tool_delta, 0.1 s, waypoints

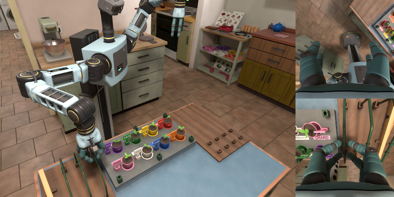R -210 587 463, 0 100 1, -84 1 -55, 13, tips 19 -14 131, 19 15 131, -19 14 131, -19 -15 131. L 181 288 1137, 0 100 0, -28 0 -96, 112, tips 19 66 131, 19 -66 131, -19 -66 131, -19 66 131. Base. Camera 753, 0 57 82, 100 -1 0

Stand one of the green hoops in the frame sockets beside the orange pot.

R499500504499499500491t500506500i500495500m500494500r500506500 L500499500500500500500 B499499500
